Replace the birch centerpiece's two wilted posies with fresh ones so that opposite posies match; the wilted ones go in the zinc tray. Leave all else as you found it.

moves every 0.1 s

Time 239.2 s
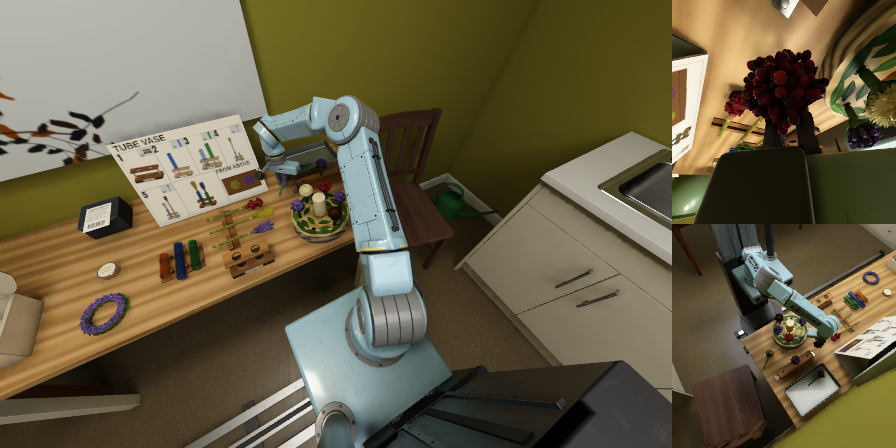C555 R449651405501599486597496474011e510565366

R522459479522509489500
R524463475522508489500e501446454
R524468471523506490500
R524474468523503491500
R526477465524501490500
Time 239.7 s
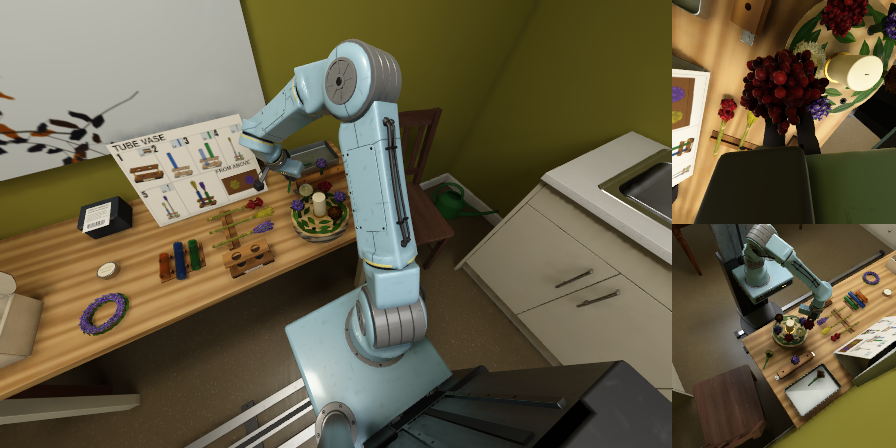C555 R463629390522593531590493457011e510535340

R528485463525501488500
R528495464523501487500e486483466
R524511467521500489500e481497486
R519527472518499492500
R512537476515499495500
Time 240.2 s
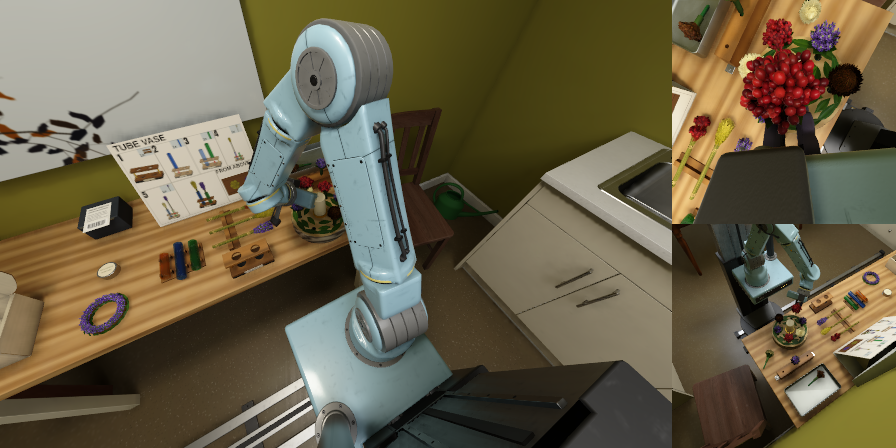C555 R475629373537569563589493454011e500529325

R508539480513500498500
R506535484510500499500
R504528488507500500500
R503515494
R501504498501500500500
